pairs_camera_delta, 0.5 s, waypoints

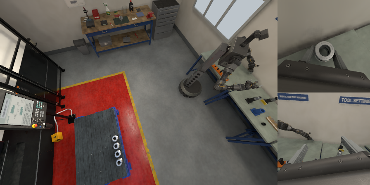R 1605 -132 1267, 93 -31 20, 36 70 -62, 110. L 2227 -408 1836, 65 49 58, -32 87 -37, 57. Base. Camera 2422, -1 -40 -92

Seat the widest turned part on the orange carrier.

R: position x=-2 y=-1 z=+0 rotation rx=-0.1 ry=+0.1 rz=+0.0 | L: position x=-147 y=-34 z=-27 rotation rx=+0.4 ry=+9.2 rz=+20.5 grip=-10 | base forward=+0 left=+0 turn_left=+0.0
